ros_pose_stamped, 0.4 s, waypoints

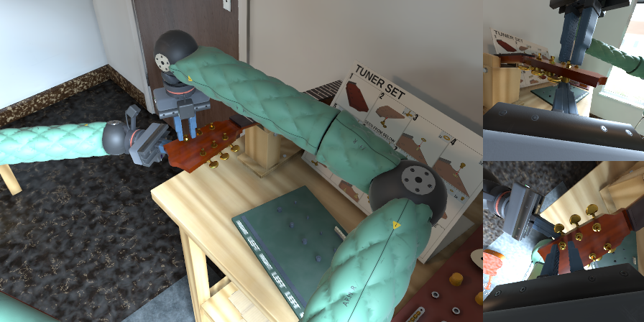R 699 174 1031, 0 0 -100, 71 -70 0, 18. L 699 186 973, 6 -98 17, -100 -6 0, 0. Base. Camera 73 -295 1719, 62 33 -71, 46 -89 -1
right_pose: {position: {x: 0.6989, y: 0.1743, z: 1.0307}, orientation: {x: -0.922, y: -0.387, z: 0.002, w: 0.001}}
right_gripper: {position: 0.0181}
left_pose: {position: {x: 0.6986, y: 0.1860, z: 0.9730}, orientation: {x: 0.467, y: -0.442, z: 0.556, w: 0.526}}
left_gripper: {position: 0.0000}
base: {forward: 0.0000, left: 0.0000, turn_left: 0.000}

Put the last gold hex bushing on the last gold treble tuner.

right_pose: {position: {x: 0.6987, y: 0.1749, z: 1.0233}, orientation: {x: -0.922, y: -0.387, z: 0.002, w: 0.001}}
left_pose: {position: {x: 0.6986, y: 0.1856, z: 0.9760}, orientation: {x: 0.464, y: -0.439, z: 0.559, w: 0.529}}
